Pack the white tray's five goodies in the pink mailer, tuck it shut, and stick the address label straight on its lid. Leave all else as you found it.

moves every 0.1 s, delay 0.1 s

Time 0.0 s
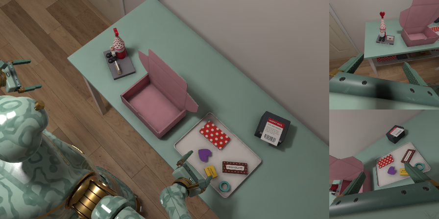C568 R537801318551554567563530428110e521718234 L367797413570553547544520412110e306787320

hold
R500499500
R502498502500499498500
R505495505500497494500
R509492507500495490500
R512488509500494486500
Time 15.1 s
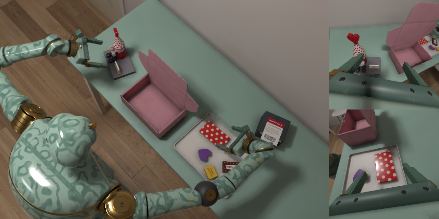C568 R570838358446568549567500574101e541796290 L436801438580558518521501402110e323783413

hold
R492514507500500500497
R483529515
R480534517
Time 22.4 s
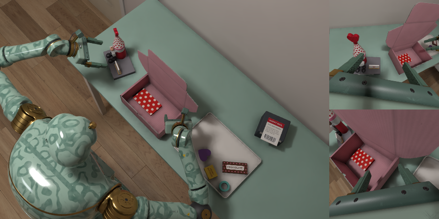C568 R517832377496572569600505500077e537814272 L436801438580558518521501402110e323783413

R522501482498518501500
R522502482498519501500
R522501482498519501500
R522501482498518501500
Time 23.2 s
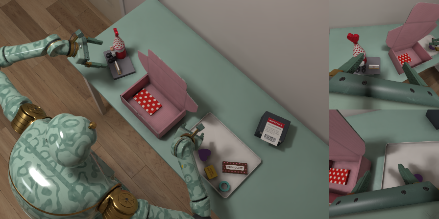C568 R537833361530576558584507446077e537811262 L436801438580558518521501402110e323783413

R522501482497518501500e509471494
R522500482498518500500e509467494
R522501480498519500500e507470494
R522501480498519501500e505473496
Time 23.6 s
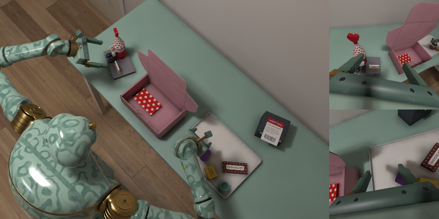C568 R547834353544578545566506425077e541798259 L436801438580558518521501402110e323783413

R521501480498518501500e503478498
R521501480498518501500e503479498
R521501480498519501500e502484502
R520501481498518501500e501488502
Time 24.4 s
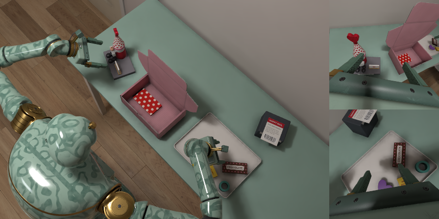C568 R565835336557581511516502401077e542785259 L436801438580558518521501402110e323783413

R519501480498519500500e501496504
R518501482498517500500e501495503
R511500488499510500500
hold
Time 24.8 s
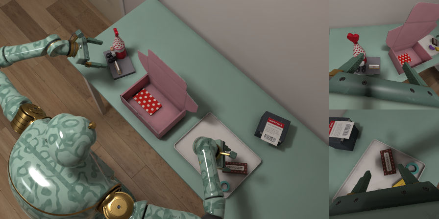C568 R573836329557582496493500400077e542783260 L436801438580558518521501402110e323783413

R499499499500501500500
hold
hold
R507512498500499500497
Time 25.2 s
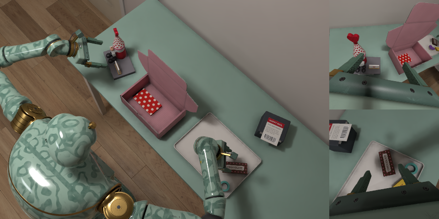C568 R573836329557582495492500400077e542783260 L436801438580558518521501402110e323783413

R514525495
R517530493500499500497
R515527494
R513524495500499500497
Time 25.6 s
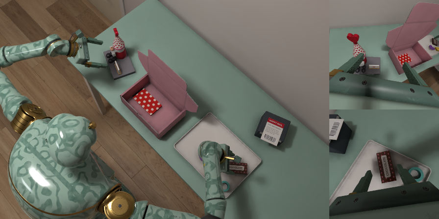C568 R579848327557582496493500400071e542788259 L436801438580558518521501402110e323783413

R510520496
R507516498500500499497
R505511499
R503506499500500500497
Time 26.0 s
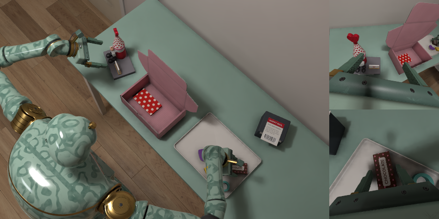C568 R583855326557582495493499400065e542791260 L436801438580558518521501402110e323783413

hold
hold
hold
R500500499500500500497
hold
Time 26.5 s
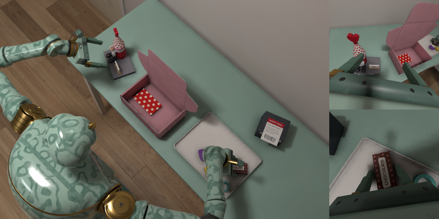C568 R583855326557582496493500400059e542792260 L436801438580558518521501402110e323783413

R500500499500500500497
hold
R500500500500500500497
hold
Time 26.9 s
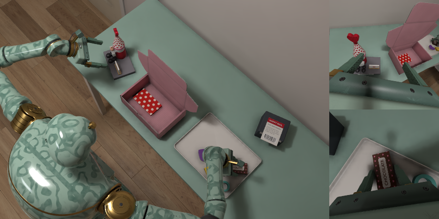C568 R583855326557582496493500400053e542792259 L436801438580558518521501402110e323783413

R500500500500500500497
hold
R500500499500500500497
hold
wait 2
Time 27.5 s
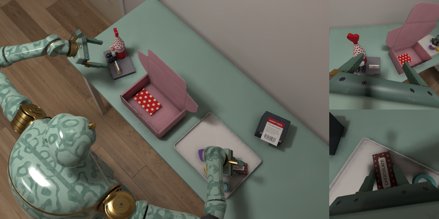C568 R583855326557582496493500400050e542792259 L436801438580558518521501402110e323783413

R498490501500498500500
R494471504500496500500
R490465509500491500500
R485476513500486500500
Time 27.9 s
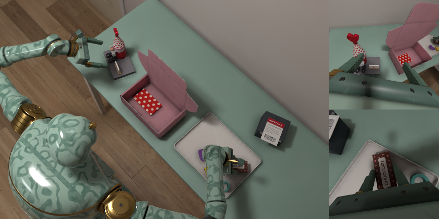C568 R581846328557582500501500400050e542788257 L436801438580558518521501402110e323783413

R482487516500483500500
R479493518500482500500
R476494519500481500500
R475493519500481500500
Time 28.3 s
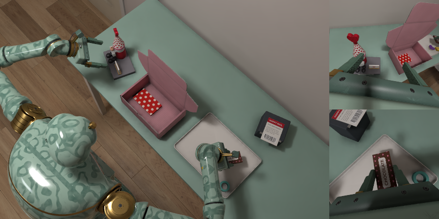C568 R572842335555582516527500404050e541787255 L436801438580558518521501402110e323783413

R476493519500481500500e501494500
R476494519500482500500e501495501
R476494519500482500500
R476493518500482500500
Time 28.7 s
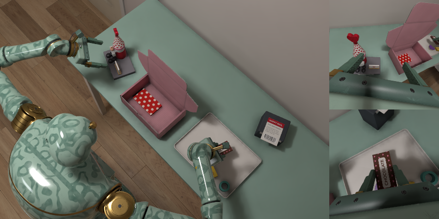C568 R561840344549582530553499415050e541786256 L436801438580558518521501402110e323783413

R475493518500482500500
R475493519501482500500
R475494519501481501500
R475494518500481501500
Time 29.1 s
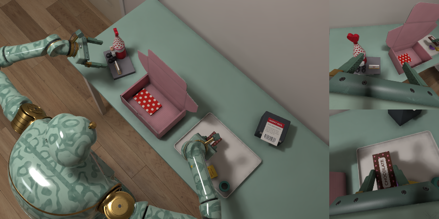C568 R550837352539582543574500433050e542786258 L436801438580558518521501402110e323783413

R474493518500482500500
R474493518500482500500
R475493518500482500500
R474493518500481500500e502497511
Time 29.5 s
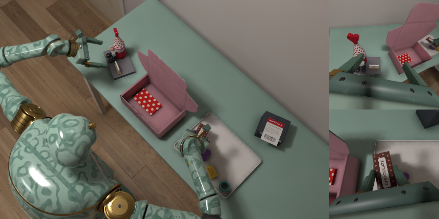C568 R539834360526582551590499456050e543786262 L436801438580558518521501402110e323783413

R474494517500481500500e502495511
R474495517501482500500
R475495518501482501500
R475495518500482501500
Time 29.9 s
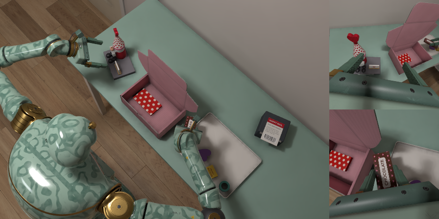C568 R527832367510582557599499483050e543785267 L436801438580558518521501402110e323783413

R475495518500482500500
R475496519500481500500
R476497519500482500500
R475498519501482500500
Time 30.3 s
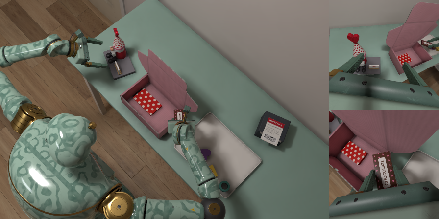C568 R516831376494582557599499511050e544784276 L436801438579558518522501402110e323783413

R476498519500482500500
R476498519500482500500
R476498519500482500500e497498526
R476499519500481500500e496498527
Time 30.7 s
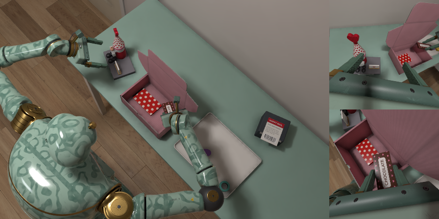C568 R506830384479582553592499538050e543784287 L436801438579558518522501402110e323783413

R476500519501481500500e495500526
R477501518501482500500
R476506520500484500500
R474513523500487500500
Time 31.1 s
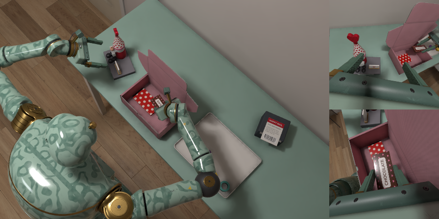C568 R495832393465582546579499562050e539785300 L436801438579558518522501402110e323783413

R472521526500490500500
R472529527500493500500
R478526521501496500500
R490513509
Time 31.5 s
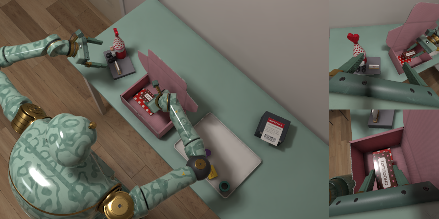C568 R484842404460582541571499571050e532792314 L436802438579558518522501402110e323783413

hold
hold
hold
R500499500
hold
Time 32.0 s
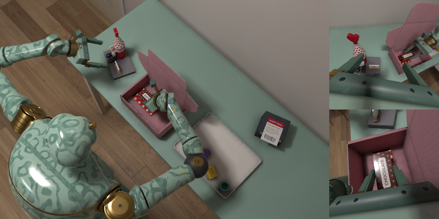C568 R484843404460582542571499570050e532792314 L436801438580558518521501402110e323783413

R500498500
hold
hold
hold
R496512502
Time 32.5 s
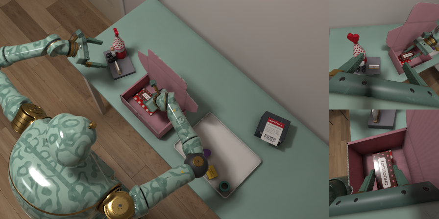C568 R484843404460582542571499570050e532792314 L436801438580558518521501402110e323783413

R493523505
R494521504
R497512502
R499505500500500500500
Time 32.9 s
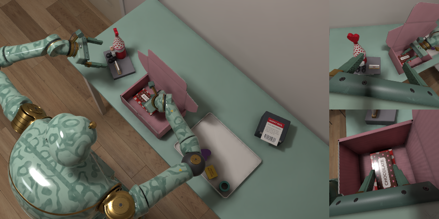C568 R482851406460582542571499570050e530797317 L436801438580558518521501402110e323783413

R500501499500500500515
hold
hold
hold
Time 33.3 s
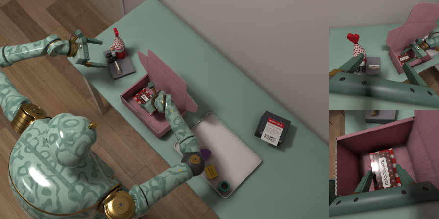C568 R482851406460582542571499570065e530797316 L436801438580558518521501402110e323783413

R501496499
R507480492
R515463484500501500500
R520456478500502501500
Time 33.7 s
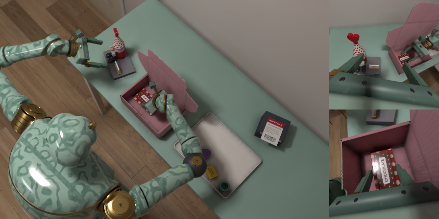C568 R485843403461582542572498570065e533792312 L436801438580558518521501402110e323783413

R522460475501502501519
R526473471503505502500
R531484465504508503500
R534494461504509503500
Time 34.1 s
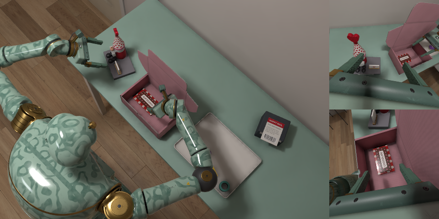C568 R497831390462579549577498564084e541787295 L436801438580558518521501402110e323783413

R534499460504509503500
R534502460505509503500
R535503460505509502500
R534504461504509502500
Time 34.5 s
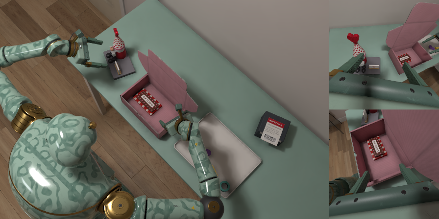C568 R512831373467573559585496552084e543790270 L436801438580558518521501402110e323783413

R534506461504510503500e492498447
R534507461505510503500e488496449
R534508461505509502500
R533509461505509502500
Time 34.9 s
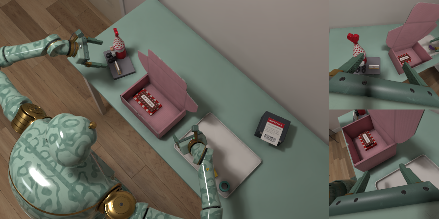C568 R527834356473567569592497539084e538789247 L436801438580558518521501402110e323783413

R534509461505509503500
R535509461504509503500
R534508460504510502500
R534508460505510502500
